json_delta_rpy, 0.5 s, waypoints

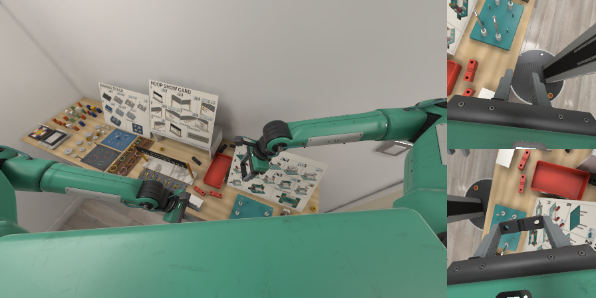R 394 -107 314, 0 32 -95, 100 -1 0, 71. L 263 95 202, -18 -60 -78, -95 30 -1, 30. Base. Camera 127 -5 839, 58 -4 -82, -6 -100 0

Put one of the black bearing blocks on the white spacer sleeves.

{"right": {"position": {"x": -20.7, "y": 5.0, "z": -31.2}, "rotation": {"roll": 0.3, "pitch": 0.1, "yaw": 43.0}, "grip": 0.55}, "left": {"position": {"x": 0.1, "y": 0.2, "z": 0.0}, "rotation": {"roll": -0.1, "pitch": 0.0, "yaw": 0.0}}}
